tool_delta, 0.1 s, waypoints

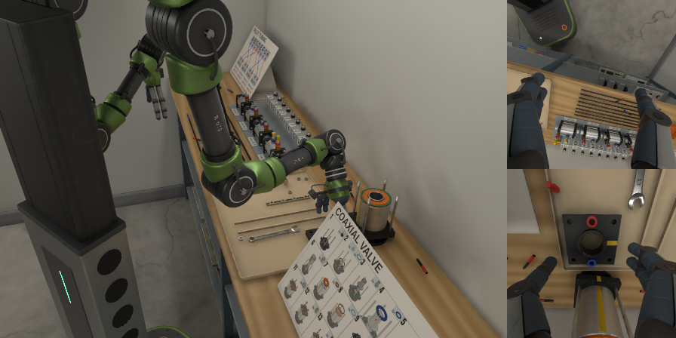R 240 826 975, 0 100 1, -37 -1 93, 104, tips 0 -61 145, 12 60 146, -12 60 147. L -340 643 1368, 0 100 0, -46 0 89, 126, tips 0 75 145, 12 -74 147, -12 -74 147. Base. Camera 1780, 0 55 83, 100 -1 0

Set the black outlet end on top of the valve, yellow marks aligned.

R500500500500500501497t500504500i500496500m500496499 L499500500500500499500 B500500500
